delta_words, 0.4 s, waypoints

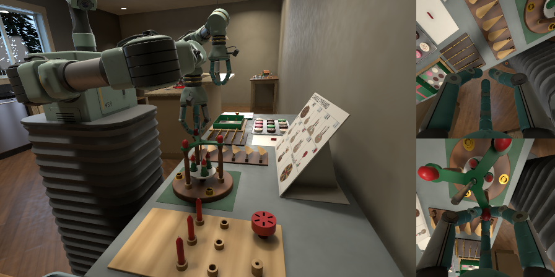R -50 215 712, 0 100 1, -83 0 56, 18, tips 0 -17 146, 15 9 146, -15 9 146. L 48 79 974, 0 100 0, -25 0 -97, 14, tips 0 15 147, 13 -8 147, -13 -8 147. Base. Camera 401, -1 33 94, 100 4 0

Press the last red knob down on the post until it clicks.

R up 20 open 8t500496500i502501500m496502500 L up 1 near 1 tipaway 0 close 1t500500500i500500500m500500500 B500500500
